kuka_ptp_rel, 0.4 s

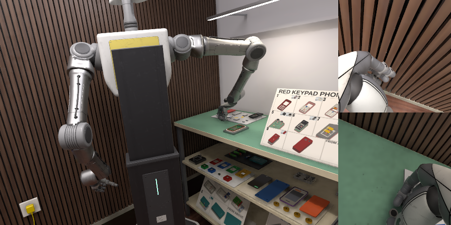R joints -26 85 -35 104 47 6 31, 322 -568 854, -1 18 -98, 99 17 2, 10, tips 17 32 122, 18 69 124, 7 47 81, -11 43 71. L joints -41 12 -19 83 15 2 68, 169 249 623, 36 -66 -66, -63 -69 36, 104, tips 9 10 133, 25 -112 135, 6 -113 135, -11 -113 131. Torso joints 877. Base. Camera -1014 68 1319, 95 -18 -25, -22 -97 -11

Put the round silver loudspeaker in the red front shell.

R: PTP_REL {A1 0.39, A2 -0.02, A3 -0.70, A4 -0.46, A5 0.00, A6 0.48, A7 -0.01}
